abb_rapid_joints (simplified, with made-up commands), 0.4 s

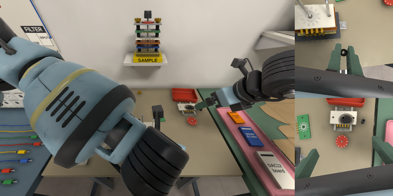R joints 148 62 -106 130 -100 70 54, 494 -241 158, 48 12 -87, 27 -96 1, 108. L joints 142 5 -102 130 -109 79 112, 365 -41 99, 47 -15 -87, -29 -96 1, 13. Torso joints 347. Base. Head 0 43. Camera 217 0 443, 73 0 -68, 0 -100 0
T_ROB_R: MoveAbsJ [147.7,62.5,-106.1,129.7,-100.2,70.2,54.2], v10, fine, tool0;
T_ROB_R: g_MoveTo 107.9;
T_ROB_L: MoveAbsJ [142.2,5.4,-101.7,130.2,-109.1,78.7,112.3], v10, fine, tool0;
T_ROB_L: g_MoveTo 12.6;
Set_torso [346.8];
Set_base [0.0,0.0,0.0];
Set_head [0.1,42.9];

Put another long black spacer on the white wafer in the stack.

T_ROB_R: MoveAbsJ [147.7,62.5,-106.0,129.6,-100.1,70.3,54.1], v10, fine, tool0;
T_ROB_L: MoveAbsJ [147.3,17.0,-96.7,125.5,-99.3,75.8,92.4], v300, fine, tool0;
T_ROB_L: g_MoveTo 0.0;
Set_head [0.1,42.8];
